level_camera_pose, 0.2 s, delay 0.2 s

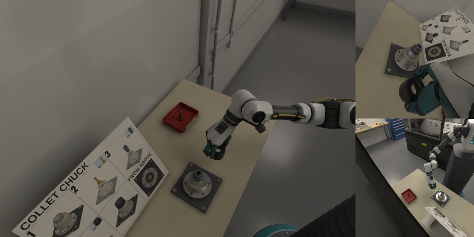R 133 730 452, 0 100 0, -83 0 -55, 52, tips 15 13 124, 24 80 125, 7 81 125, -10 40 60, -21 40 54. Base. Camera 815, -2 76 65, 100 3 0
R533683363500600500417500445052t500500500i500500500m500500500r500500500l500500500 B500500500

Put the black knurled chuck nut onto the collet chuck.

R524665352500600500411500455037t501522497i499487498m500490498r499500498l500501497
